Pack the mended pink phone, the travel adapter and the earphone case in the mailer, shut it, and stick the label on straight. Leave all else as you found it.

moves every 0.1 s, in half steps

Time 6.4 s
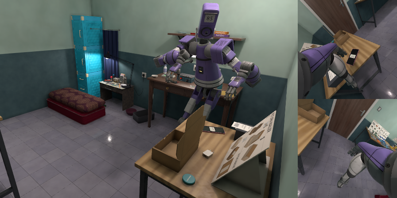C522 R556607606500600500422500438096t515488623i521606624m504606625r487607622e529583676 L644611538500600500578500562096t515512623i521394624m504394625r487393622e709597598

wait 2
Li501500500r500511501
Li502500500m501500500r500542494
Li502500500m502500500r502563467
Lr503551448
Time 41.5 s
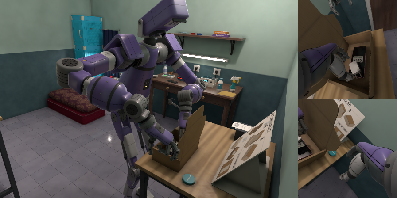C522 R518619391500600501597501475068t515505625i524588626m506588625r490540566e429553419 L550642456500600503502497600056t515489624i524418625m506418625r490460566e588598546

R563548503500456500500 L561466574487492500500e539470600
R563550503500454500500 L573490587484492500500t500495500i500502500m500502500
R563548503500456500500 L575498588484492500500t500498500
R560550506500456500500 L579490587486492498500t500497500
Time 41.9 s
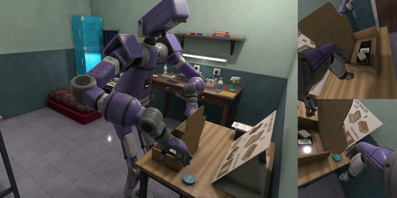C522 R533630392499600501599501510068t515505625i524588626m506588625r490540566e443568416 L565635473501600492496508600052t515487625i524419625m506419625r490460566e594592570

R559548510498456499500 L581480581486492498500t500492499i500505499m500504499r500500498
R557544519498456499500 L583476575486492498500t500499500i500501500m500501500r500500501
R558542528498454499500 L587480573486490501500t500495500i500503500m500503500r500500499
R553546534498456499500 L590486567486490501500t500501501m500501501r500500501
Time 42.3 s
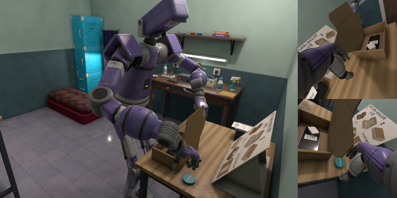C522 R545640396500600501591500541068t515505625i524588626m506588625r490540566e460578415 L582631489503598482490518598046t515483624i524422625m506422625r490460566e595578594

R546552533498462499500 L588490560487492500500t500496500m500501500
R529548522497476500500 L566494545490494499500t500501500m500501500
R515538510497486500500 L547494531493496499500
R505524504 L524496518496498499500
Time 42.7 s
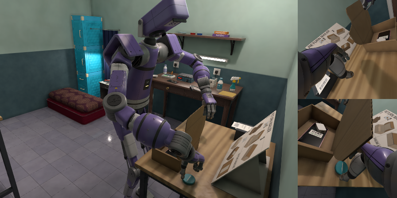C522 R552649401500600500581500558068t515505625i524588626m506588625r490540566e472584418 L596629498504597475486525596043t515482625i524424625m506423625r490460566e592566605

R502512501
L503500503
hold
R500500500
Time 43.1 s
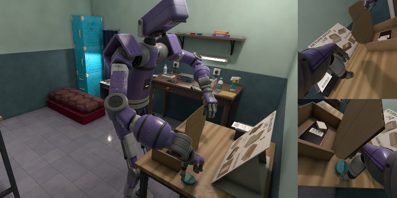C522 R552651401500600500581500559068t515505625i524588626m506588625r490540566e472585418 L598629499504596474485526595044t515483625i524424625m506424625r490460566e592565606

hold
R500502500
R500514500
R500528500502500501500
R498532499
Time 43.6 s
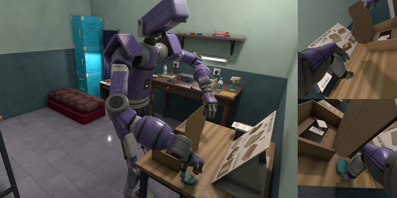C522 R552654401500600500581500559068t515505625i524588626m506588625r490540566e473586419 L598629499504596474485526595044t515483625i524424625m506424625r490460566e592565606

R500528500
R500518500
hold
hold
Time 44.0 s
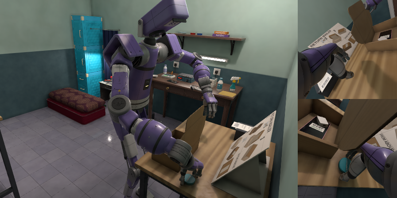C522 R552657401500600500581500559068t515505625i524588626m506588625r490540566e475587420 L598629499504596474485526595044t515483625i524424625m506424625r490460566e592565606

Rt500501500i500498500m500497500
Rt500507500i500492500m500492500
Rt500511500i500489500m500488500
Rt500510500i500495500m500495500
Rt500503500i500495500m500495500
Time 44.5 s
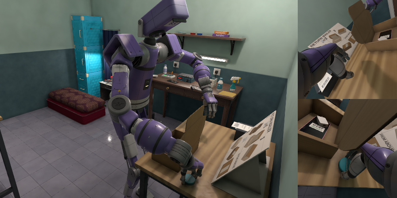C522 R552657401500600500581500559052t515512625i524579626m506579625r490540566e475587420 L598629499504596474485526595044t515483625i524424625m506424625r490460566e592565606

Ri500498500m500498500
Rt500508499i499495499m500495499r500500498
Rt501515498i499493499m500493498r500500497
Rt501515498r500500497
Rt501517497i500491499m500491498r500500497
Rr500500497
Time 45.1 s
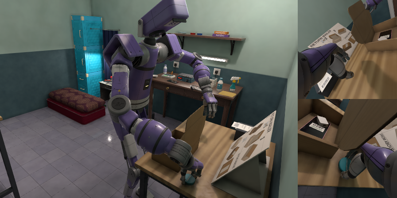C522 R552657401499600500581500559050t515514624i524579625m506578625r490540562e475587420 L598629499504596474485526595044t515483625i524424625m506424625r490460566e592565606

Rr500500497
Rr500500497
R498496499
R497478497500502500500t501516498i499491499r500501497e488486490
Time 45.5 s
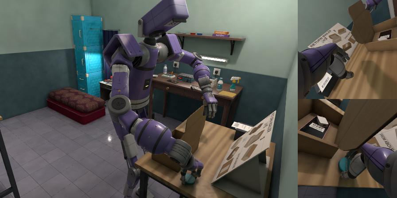C522 R552657401499600500581500559050t515514624i524578625m507578625r490540559e475587420 L598629499504596474485526595044t515483625i524424625m506424625r490460566e592565606

R491458492501504498500e476476485
R469448474501508498500
R447450458504512498500r500501499
R425466450507516498500
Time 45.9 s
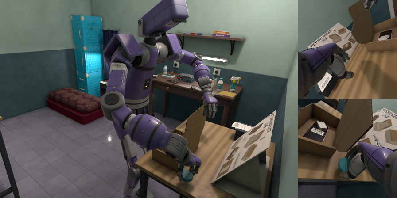C522 R546648396500600501584499554050t515514624i524578625m507578625r490542556e467582417 L598629499504596474485526595044t515483625i524424625m506424625r490460566e592565606

R412478452505518497500
R402482468505518497500
R402478489504518495500
R411472519503520497500
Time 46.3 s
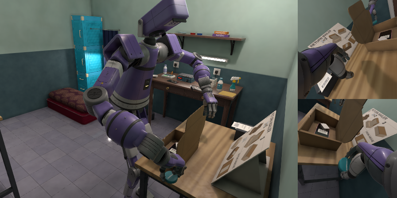C522 R527643389503600504590495543050t515514624i524578625m507578625r490542556e450577417 L598629499504596474485526595044t515483625i524424625m506424625r490460566e592565606

R428470552500520500500e395428514
R455470579500518500500 L500500500
R484476594500514500500
R511480603499514502500
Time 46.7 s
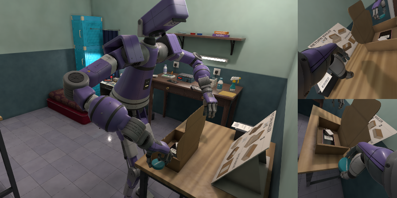C522 R517638401504600503595495532050t515514624i524578625m507578625r490542556e431563420 L598629499504596474485526595044t515483625i524424625m506424625r490460566e592565606

R529484600499514504500
R544486597500512503500
R554488592500512503500
R557488587500512503500
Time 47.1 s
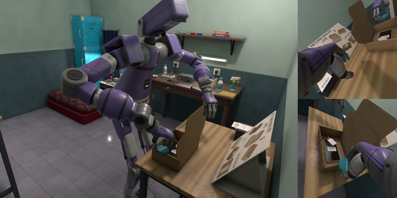C522 R525635423502600502597498523050t515514624i524578625m507578625r490542556e431562420 L598629499504597474485526595044t515483625i524424625m506424625r490460566e592565606

R555490577497512503500
R542494562499510502500
R528496542499506502500
R513498522
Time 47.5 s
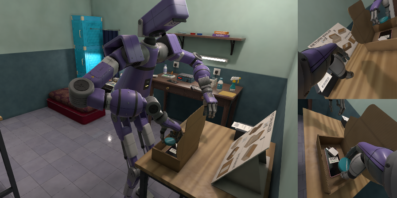C522 R533633436500600501599500516050t515514624i524578625m507578625r490542556e437572420 L598629499504597474485526595044t515483625i524424625m506424625r490460566e592565606

R505500507500502500500
hold
hold
R507520504
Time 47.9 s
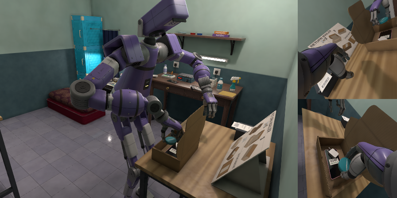C522 R534633437500600501599500515050t515514624i524578625m507578625r490542556e438572420 L598629499504596474485526595044t515483625i524424625m506424625r490460566e592565606

R515542507499498502500
R514562509
R507570504
R502566501
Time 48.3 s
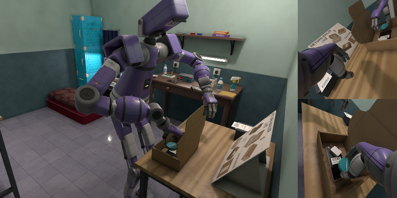C522 R536644438499600500599501516050t515514624i524578625m507578625r490542556e441580422 L598629499504597474485526595044t515483625i524424625m506424625r490460566e592565606

R499556502
R500540500
R500530500t501512499i499493499m500494499r500501500
R500516500t500504500i500498500m500498500
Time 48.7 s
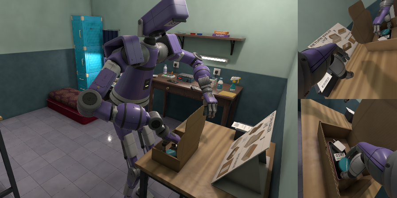C522 R536654438499600500599501516050t515513624i524578625m507578625r490542556e443584424 L598629499504596474485526595044t515483625i524424625m506424625r490460566e592565606

Rt500499500i500501500m500501500r500499500
Rt500499500i500502500m500502500r500499500
Rt500499500i500502500m500502500
Rt500498500i500502500m500502500
Rt500495500i500506500m500506500r500500502
Rt500496500r500499505
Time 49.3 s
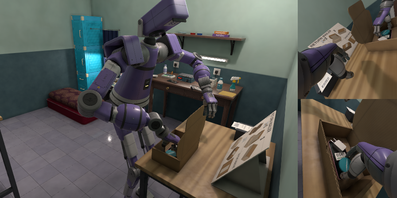C522 R536654439500600500599500516058t515509624i524582625m507582625r490542556e443584424 L598629499504596474485526595044t515483625i524424625m506424625r490460566e592565606

Rt500498500r500498506
Rr500499506
Rr500500505
hold
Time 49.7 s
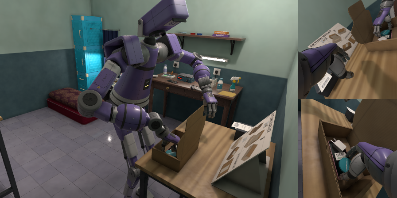C522 R536654439500600500599500516063t515507624i524586625m507586625r490540564e443584424 L598629499504596474485526595044t515483625i524424625m506424625r490460566e592565606

Rr500500502
hold
hold
R500482500
R500458500
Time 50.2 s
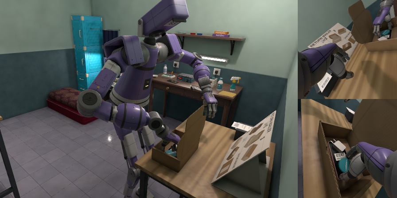C522 R536654439499600500599501516064t515507624i524586625m507586625r490540566e442584424 L598629499504596474485526595044t515483625i524424625m506424625r490460566e592565606

R500430500
R497416500e491456479
R489412507
R481422513
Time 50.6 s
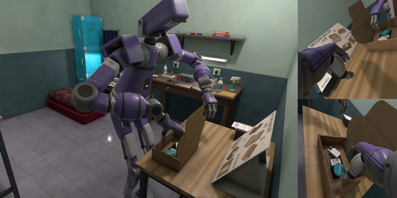C522 R535636439500600500599500516064t515507624i524586625m507586625r490540566e440576420 L598629499504596474485526595044t515483625i524424625m506424625r490460566e592565606

R483438514
R485458511
R492480506
R497494503
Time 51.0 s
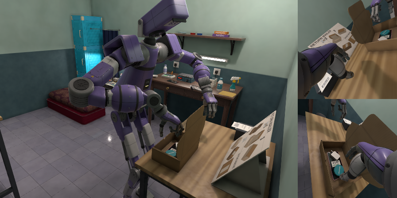C522 R532628441499600500599501516064t515507624i524586625m507586625r490540566e437570419 L598629499504596474485526595044t515483625i524424625m506424625r490460566e592565606

hold
hold
B499499499
B493496494
B480491484
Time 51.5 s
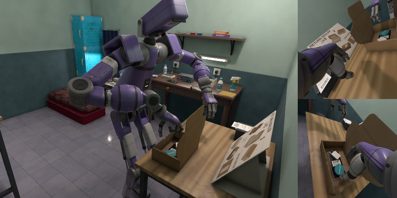C522 R530628441499600500599501515064t515507624i524586625m507586625r490540566e435570420 L596629498504597474486526596044t515483625i524424625m506424625r490460566e591565605

B465485473
B453479463
B447476458
B445476457
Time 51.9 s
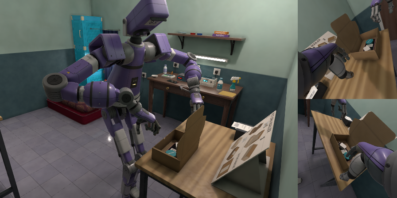C522 R500628444500600500600500504064t515507624i524586625m507586625r490540566e407570431 L571628494501597474497526596044t515483625i524424625m506424625r490460566e580565601

B450478460
B458481466
R503500499 B471487476
B485493488
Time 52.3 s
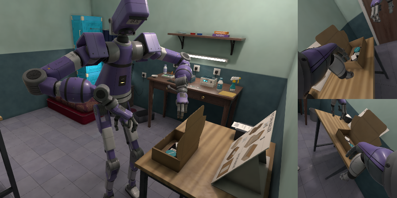C522 R477628449500600500600500496064t515507624i524586625m507586625r490540566e379570446 L552628493500596474505526596044t515483625i524424625m506424625r490460566e568565598

hold
hold
hold
hold
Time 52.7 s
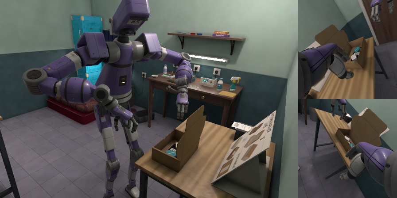C522 R476628449499600500600501496064t515507624i524586625m507586625r490540566e378570446 L552629492499597474505526596044t515483625i524424625m506424625r490460566e568565598

hold
hold
hold
hold
